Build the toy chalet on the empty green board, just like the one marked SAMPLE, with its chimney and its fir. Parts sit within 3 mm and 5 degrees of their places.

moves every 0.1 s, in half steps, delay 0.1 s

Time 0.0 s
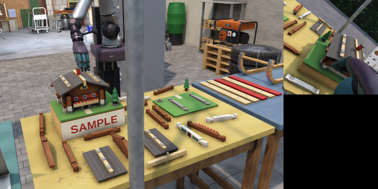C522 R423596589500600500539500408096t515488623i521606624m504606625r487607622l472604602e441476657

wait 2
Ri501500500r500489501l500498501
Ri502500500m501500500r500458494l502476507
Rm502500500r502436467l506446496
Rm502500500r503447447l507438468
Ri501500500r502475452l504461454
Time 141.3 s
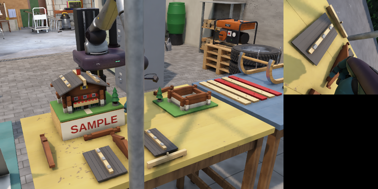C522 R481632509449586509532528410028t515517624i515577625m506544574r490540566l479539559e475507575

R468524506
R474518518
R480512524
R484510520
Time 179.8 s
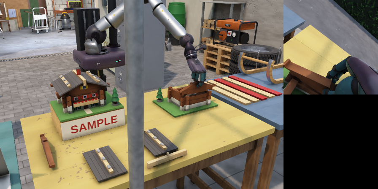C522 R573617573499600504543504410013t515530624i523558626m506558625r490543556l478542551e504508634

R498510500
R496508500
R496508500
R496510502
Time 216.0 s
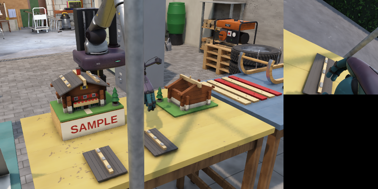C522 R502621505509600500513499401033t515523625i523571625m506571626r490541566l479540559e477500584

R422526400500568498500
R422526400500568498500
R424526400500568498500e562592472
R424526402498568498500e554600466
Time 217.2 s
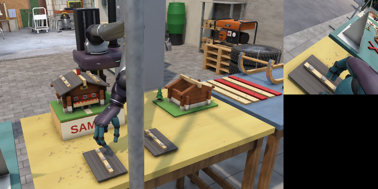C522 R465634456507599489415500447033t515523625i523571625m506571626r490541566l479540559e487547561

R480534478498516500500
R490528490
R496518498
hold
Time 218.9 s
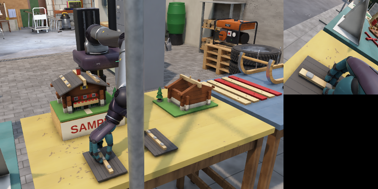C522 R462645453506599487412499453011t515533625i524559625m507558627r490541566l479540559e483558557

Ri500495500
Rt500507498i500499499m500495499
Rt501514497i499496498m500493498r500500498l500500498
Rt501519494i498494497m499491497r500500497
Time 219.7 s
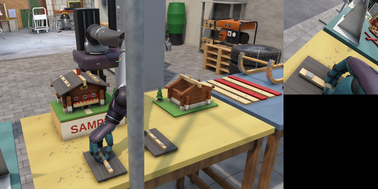C522 R462644454506599488412500453008t515535624i523557625m506558626r490540562l479540556e484557557

R510446516500492498500r500500497l500500498
R524444532502480498500
R542448554502466496500m500490495r500500497l500501498
R560452578504452496500
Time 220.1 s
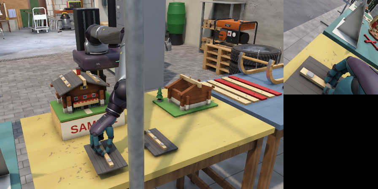C522 R465636456508599488415501447007t515535624i524557625m506557626r491540559l479540554e488546562

R572456596504442496500
R580458604506436496500r499501498l500501498
R583460608508432496500
R584458606508432496500
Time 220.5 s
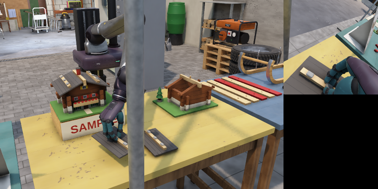C522 R477629471513599494437504422007t516534624i524557625m507557626r490541557l478541552e490525573

R584458606508432496500i499494498r500502499
R586458606508432496500
R586458606508432496500
R586456606510432498500
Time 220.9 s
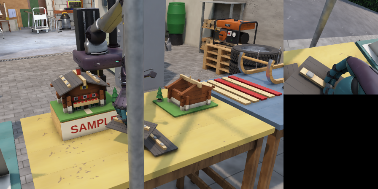C522 R494622491515599506476509403007t516534624i524557625m507557626r490543556l478542551e482507579

R586456606510432498500
R586456606510432500500
R586456606508432500500
R586456606508432502500
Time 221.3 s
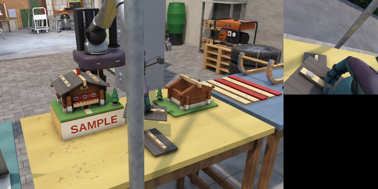C522 R509615509511598516515514402007t516534624i524557625m507557626r490543556l478542551e471496583

R586456606508432502500
R586458606510432502500
R586458606510432502500
R588458606510432504500t500516495m499489494
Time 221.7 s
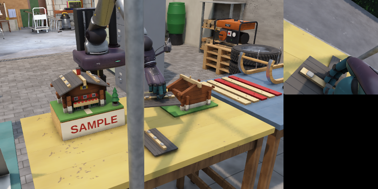C522 R524608527501597523551519416007t516534624i524557625m507557626r490543556l478542551e464492585

R588456606508432504500
R589456608508432506500
R589458608506432506500
R589458608506432506500
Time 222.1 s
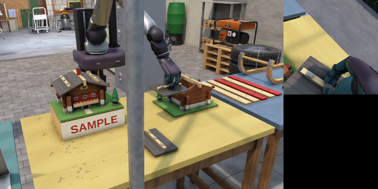C522 R539601544488596525579524443007t516534625i524556625m507556625r490543556l478542551e463491585

R589462610504432506500
R589464612504432506500
R589470614504432508500
R589480614504430508500
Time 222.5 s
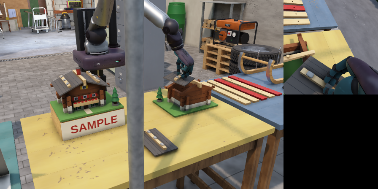C522 R552596560477595520592528474007t516534625i524556625m507556625r490543556l478542551e469494585

R591492616502430508500
R589506616500430508500
R587516614500432508500
R581526608500436506500
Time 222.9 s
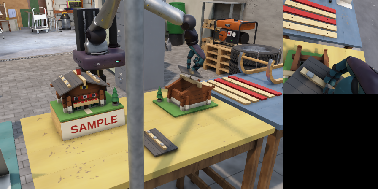C522 R567595578465593509593533512007t516534625i524556625m507556625r490543556l478542551e482503585

R570536594498444506500
R554546574498456504500
R536550552498470502500
R518552528500484500500
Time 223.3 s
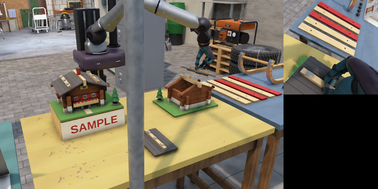C522 R580603593461592496583537542007t516534625i524556625m507556625r490543556l478542551e495514588

R504546512500492500500
R498536504
R498522502
hold
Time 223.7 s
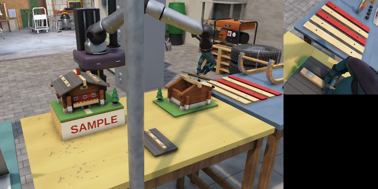C522 R581610595461592495581537545007t516534625i524556625m507556625r490543556l478542551e498518587

Ri499495499
hold
hold
R502502502508494510500
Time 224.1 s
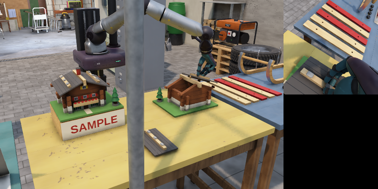C522 R581610595461592495581537545007t516534625i524556625m507556625r490543556l478542551e498519587

R506508502514490518500
R506516502514490518500
R502518500
R496516500
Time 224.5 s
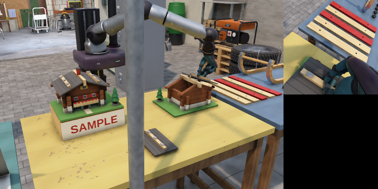C522 R582612595453588499576541551007t516534625i524556625m507556625r490543556l478542551e503527587

R494514500
R494514500
R496512500
R496508500
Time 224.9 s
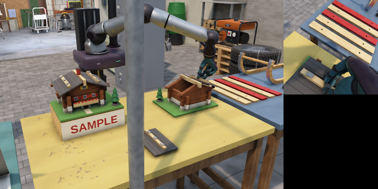C522 R581615595453588499575541551007t516534625i524556625m507556625r490543556l478542551e503529587

R496504500
R496504500
hold
hold
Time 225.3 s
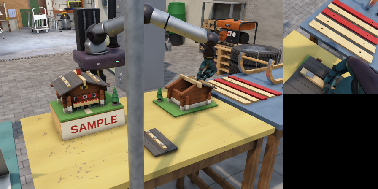C522 R581616595453588499575541551008t516533625i524556625m507556625r490543556l478542551e503529587

Rt500512496i499497498m499492496
R496496500t500504499i500499500m500497499
Rt500499500i500501500m500501500
Rt500497500i500503500m500503500
R496496502t500495500i500505500m500505500
Rt500493499i500509500m500509499r500498504l500500503
Rt500496500m500507500r500499504l500499503
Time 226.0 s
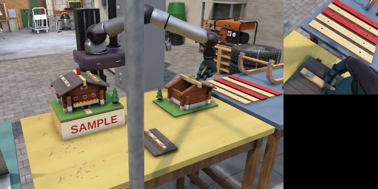C522 R581616595453588499575541551016t516530625i524560625m507560625r490543556l478542551e503529587

Rt499499500i500504500r500498507l501498506
Rl500499503
R498492500t499496500i500505500m500505500r500500504l500500503
R498484500r500500502l500500502
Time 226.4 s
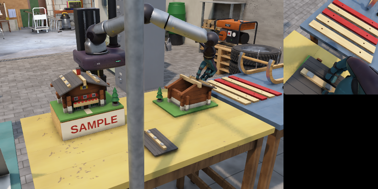C522 R581616595453588499575541551024t515527625i524566625m507566625r490540563l478540556e503529587

R498468500r500500502
R496452502r500500502
R494446496500504500500r500500502l500500501
R488452488500510500500
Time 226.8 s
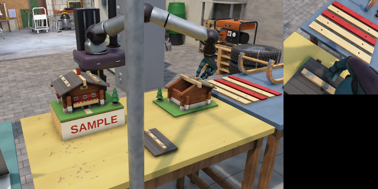C522 R581609595453588499576541551033t514523625i524571625m507571625r490541566l478540558e502525587

R480464474500522498500
R470474456500536494500l501499501
R460478438500550492500
R450480426498560490500
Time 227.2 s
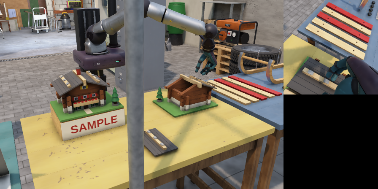C522 R577604589455589507584539537033t514523625i524571625m507571625r490541566l479539560e495518584

R446482420496566490500
R444486418496568490500
R444494418496568490500
R444500418494570490500
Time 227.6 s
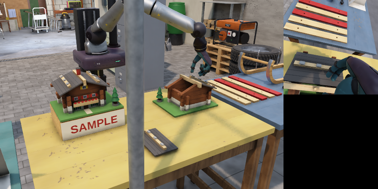C522 R570602578464591519593535506033t514523625i524571625m507571625r490541566l479539560e483507582

R442508418492570492500
R442516418492570492500
R442522418492568492500
R442526418490568494500
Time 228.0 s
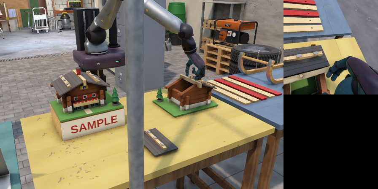C522 R561604565478594527590530467033t514523625i524571625m507571625r490541566l479539560e476499584

R442528420490570494500
R444528422490570496500
R444530422488570496500
R444528420488568498500
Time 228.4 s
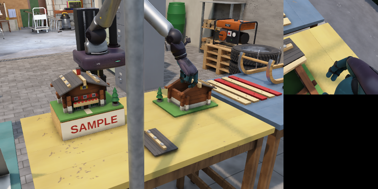C522 R553609551493596528570525433033t514523625i524571625m507571625r490541566l479539560e477496589

R444530422488568500500
R444530422488568502500
R444530422488570502500
R446528422488570502500
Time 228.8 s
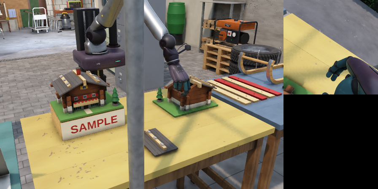C522 R543615536504597522533520408033t514523625i524571625m507571625r490541566l479539560e486498596

R446528422488570504500
R448528422488568506500
R448528422488568506500
R448528424490570506500
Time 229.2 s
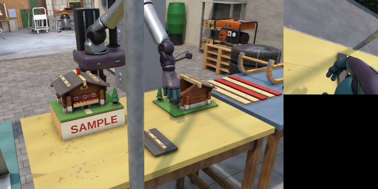C522 R535620524509599515499515401033t514523625i524571625m507571625r490541566l479539560e497507602

R448530424490570508500
R448530424492570508500
R448530422492568510500
R448530422494570510500
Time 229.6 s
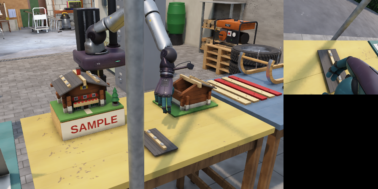C522 R526626510508600505455509411033t514523625i524571625m507571625r490541566l479539560e507521601

R448530422496570510500
R448530422496570510500
R452530428496564510500
R458532436498556508500
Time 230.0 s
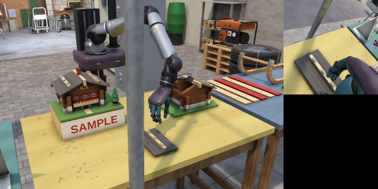C522 R518630498504600501426504432033t514523625i524571625m507571625r490541566l479539560e509538591

R466536450500544506500
R474540466500530504500
R484540482500518502500
R490532492
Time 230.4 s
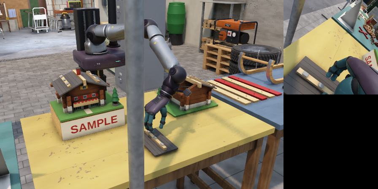C522 R512637489500600500412500453033t514523625i524571625m507571625r490541566l479539560e506550581

R496520498
R496510500
R498504500500500500500
hold
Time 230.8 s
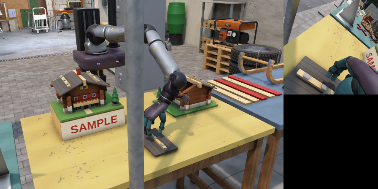C522 R512640489500600500411500455033t514523625i524571625m507571625r490541566l479539560e506552580

hold
hold
R496506502t501506500i500495500m500495500
R498516502
